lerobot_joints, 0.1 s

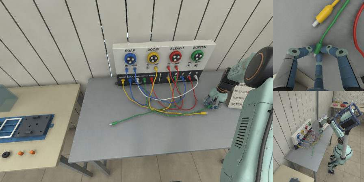R joints 34 43 86 5 44 -51, 456 -321 15, 0 -1 -100, 97 23 0, 14, tips 0 -17 147, 11 8 145, -12 9 146. Torso joints 278. Base. Head -6 49. Camera 50 202 676, 66 -7 -75, -10 -99 0
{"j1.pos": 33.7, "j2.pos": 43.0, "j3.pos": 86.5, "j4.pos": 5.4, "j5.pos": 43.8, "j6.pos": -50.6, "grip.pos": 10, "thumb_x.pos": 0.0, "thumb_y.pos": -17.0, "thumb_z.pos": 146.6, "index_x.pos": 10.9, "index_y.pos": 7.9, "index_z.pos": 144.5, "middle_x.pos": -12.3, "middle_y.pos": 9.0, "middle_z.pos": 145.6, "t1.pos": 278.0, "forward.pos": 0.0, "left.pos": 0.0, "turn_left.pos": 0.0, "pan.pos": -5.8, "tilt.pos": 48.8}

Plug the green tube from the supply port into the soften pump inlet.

{"j1.pos": 34.9, "j2.pos": 45.0, "j3.pos": 82.3, "j4.pos": 5.4, "j5.pos": 45.8, "j6.pos": -51.6, "grip.pos": 0, "thumb_x.pos": 0.0, "thumb_y.pos": -10.1, "thumb_z.pos": 143.5, "index_x.pos": 11.5, "index_y.pos": 4.8, "index_z.pos": 144.5, "middle_x.pos": -9.8, "middle_y.pos": 2.0, "middle_z.pos": 143.6, "t1.pos": 278.0, "forward.pos": 0.0, "left.pos": 0.0, "turn_left.pos": 0.0, "pan.pos": -5.9, "tilt.pos": 48.7}
